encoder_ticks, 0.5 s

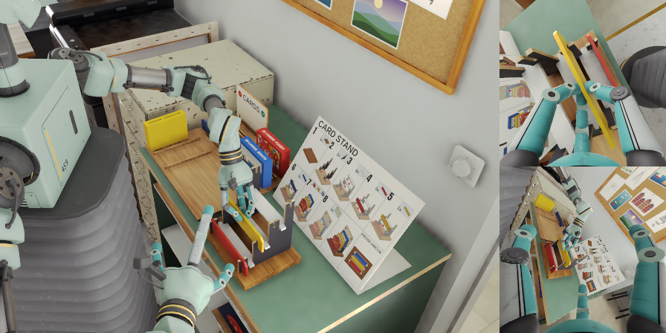R joints 23 55 -2 103 164 -93 43, 423 -252 366, 8 99 -11, 97 -5 25, 142, tips 0 -82 147, 71 41 147, -71 41 147. L joints 65 35 -77 111 88 -80 128, 495 50 134, 21 -42 -88, -84 -53 5, 1, tips 0 12 147, 5 -5 146, -6 -5 145. Torso joints 451. Base. Camera 527 -798 1017, -2 76 -64, 100 3 1
2308,2677,2028,3220,3917,992,2542,142,0,-82,147,71,41,147,-71,41,147,2784,2451,1178,3308,3054,1135,3510,1,0,12,147,5,-5,146,-6,-5,145,451,0,0,2048

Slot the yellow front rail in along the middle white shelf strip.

2309,2677,2027,3219,3916,992,2543,142,0,-82,147,71,41,147,-71,41,147,2773,2449,1177,3302,3043,1142,3502,6,0,-6,137,-13,8,132,12,7,132,451,0,0,2048
